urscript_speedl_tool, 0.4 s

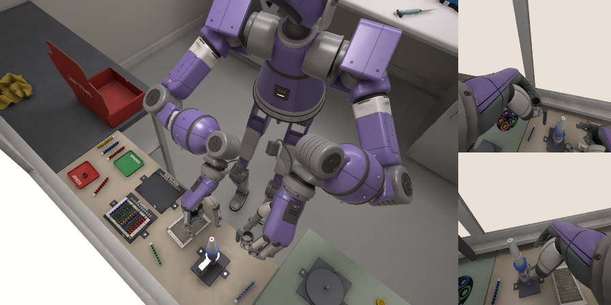R -35 728 242, 24 77 -58, -92 0 -39, 35, tips 14 12 125, 15 80 126, 6 44 74, -10 40 66. L 64 588 180, -50 86 -3, 10 9 99, 21, tips 15 -29 124, 21 -65 126, 4 -65 125, -12 -60 122. Base. Camera 1737, 3 83 55, 100 -4 0

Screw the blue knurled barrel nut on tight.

speedl(in_tool([-0.091, 0.075, -0.148, 0.28, 0.00, -0.34]), a=5) # right
rq_move(160) # right
set_thumb([0.003, -0.003, -0.001]) # right
set_index([0.000, 0.003, 0.000]) # right
set_middle([0.000, 0.000, 0.000]) # right
set_ring([0.000, 0.000, 0.000]) # right
speedl(in_tool([0.138, 0.028, 0.062, -0.01, -0.04, 0.03]), a=5) # left
rq_move(240) # left
set_thumb([0.000, 0.000, 0.000]) # left
set_index([0.000, 0.000, 0.000]) # left
set_middle([0.000, 0.000, 0.000]) # left
set_ring([0.000, 0.000, 0.000]) # left
set_base([0.000, 0.000, 0.000])
